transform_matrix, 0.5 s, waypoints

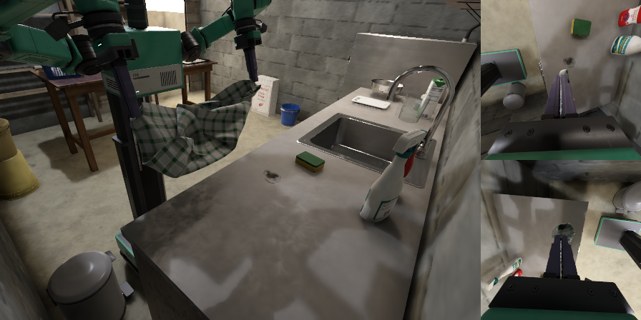R 460 -273 1221, 30 0 -95, -95 1 -30, 2. L 435 174 1217, 31 -1 -95, 95 -1 31, 2. Camera 923 -504 1411, -52 67 -53, 77 64 5
right matrix: -0.010 -0.954 0.298 0.460 -1.000 0.010 0.000 -0.273 -0.003 -0.298 -0.954 1.221; gripper: 0.002
left matrix: 0.007 0.950 0.313 0.435 1.000 -0.005 -0.005 0.174 -0.003 0.313 -0.950 1.217; gripper: 0.002

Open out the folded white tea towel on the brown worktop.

right matrix: -0.005 -0.930 0.367 0.379 -1.000 0.003 -0.008 -0.294 0.006 -0.367 -0.930 1.300; gripper: 0.004
left matrix: 0.000 0.928 0.373 0.379 1.000 0.001 -0.002 0.183 -0.003 0.373 -0.928 1.301; gripper: 0.005
